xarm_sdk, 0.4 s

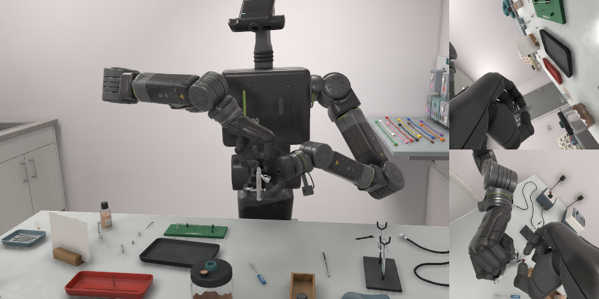R 440 -37 218, 0 4 -100, -3 100 4, 5, tips 17 32 106, 18 62 108, 6 44 73, -10 40 65, -22 40 58. L 446 -45 152, 91 -33 -24, 34 94 0, 0, tips 18 -35 106, 19 -55 108, 7 -45 63, -10 -43 56, -22 -42 51. Base. Camera 1378 -68 502, -97 -5 -24, -4 100 -4
right.set_servo_cartesian([440.4, -37.4, 218.1, 177.9, 0.2, -178.3])
right.set_gripper_position(48)
right.move_thumb(17.3, 32.4, 106.2)
right.move_index(17.9, 62.1, 108.1)
right.move_middle(6.3, 43.6, 73.2)
right.move_ring(-9.6, 40.2, 64.6)
right.move_little(-21.8, 40.0, 58.2)
left.set_servo_cartesian([445.7, -45.3, 151.9, -179.5, 75.9, 160.3])
left.set_gripper_position(0)
left.move_thumb(18.2, -35.0, 105.9)
left.move_index(18.8, -54.5, 107.7)
left.move_middle(6.6, -45.3, 62.9)
left.move_ring(-10.0, -42.7, 55.9)
left.move_little(-22.0, -41.6, 50.5)
base.move(0.0, 0.0, 0.0)

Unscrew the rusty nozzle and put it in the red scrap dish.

right.set_servo_cartesian([441.4, -38.0, 219.3, 176.9, 0.8, -212.3])
right.set_gripper_position(45)
right.move_thumb(17.4, 32.0, 106.8)
right.move_index(18.4, 61.9, 108.0)
right.move_middle(6.3, 43.4, 74.3)
right.move_ring(-9.6, 40.4, 64.7)
right.move_little(-21.3, 39.5, 59.1)
left.set_servo_cartesian([445.8, -44.9, 151.8, -179.6, 75.9, 160.3])
left.move_thumb(20.8, -55.9, 94.0)
left.move_index(24.0, -34.4, 89.9)
left.move_middle(6.6, -45.4, 63.0)
left.move_ring(-10.5, -42.2, 56.5)
left.move_little(-21.5, -41.6, 50.9)
